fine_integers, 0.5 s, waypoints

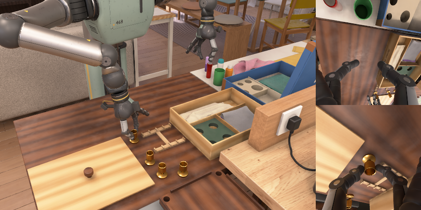R 485 -255 845, 18 15 -97, -53 85 3, 23, tips 0 -18 146, 23 102 129, 0 23 149, -23 103 129. L 395 228 979, 17 -11 -98, 98 -9 18, 40, tips 0 30 145, 23 -102 129, 0 -28 147, -23 -103 129. Base. Camera 1165 -716 1505, -63 54 -55, 65 76 0
48523,-25474,84490,-8035,28094,1433,2317,0,-1752,14638,2303,10247,12924,0,2335,14906,-2303,10294,12874,39527,22832,97922,21816,19783,762,3968,0,2958,14508,2303,-10226,12896,0,-2780,14651,-2303,-10309,12858,0,0,0

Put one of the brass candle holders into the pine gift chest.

48524,-25518,85123,-8036,28092,1437,532,0,-739,14376,2303,10277,12897,0,1901,14857,-2303,10343,12908,39524,22837,97924,21814,19781,766,4037,0,2964,14530,2303,-10225,12953,0,-2813,14641,-2303,-10360,12892,-4,6,5
